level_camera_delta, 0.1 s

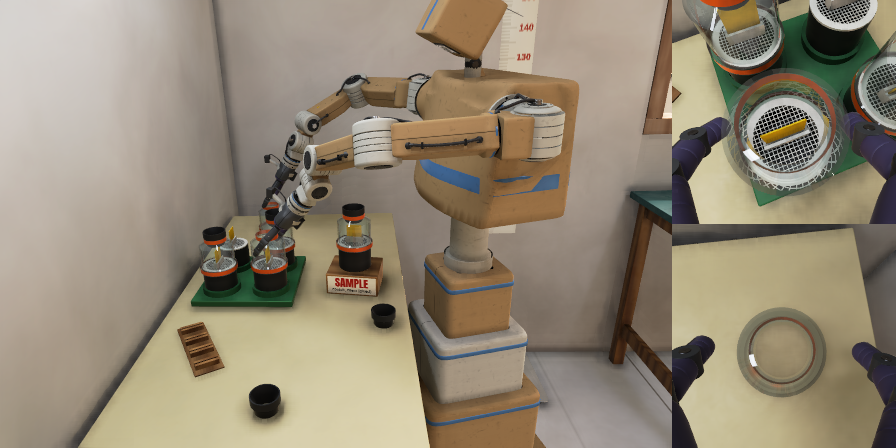R -255 554 1649, -52 85 12, 21 0 98, 106, tips 0 -61 146, 0 61 147. L -200 518 1166, -59 77 26, 41 0 91, 84, tips 0 51 146, 0 -49 147. Base. Camera 1431, -2 37 93, 100 4 0

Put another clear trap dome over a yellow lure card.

R500500500t500501500i500500500 L500505500500500500485t500481499i500527497 B500500500
